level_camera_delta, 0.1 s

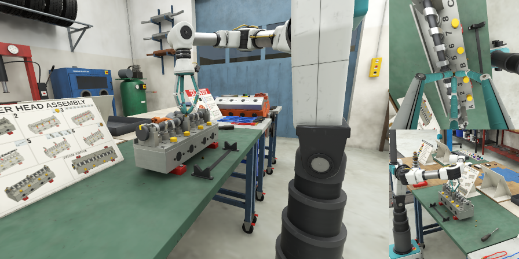R -39 104 779, 0 100 0, 31 0 -95, 8, tips 0 -11 199, 9 5 200, -9 5 200. Base. Camera 1083, -1 23 97, 100 4 0

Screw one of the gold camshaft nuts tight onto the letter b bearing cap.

R499500500500428500500t500500500i500500500m501500499 B500500500
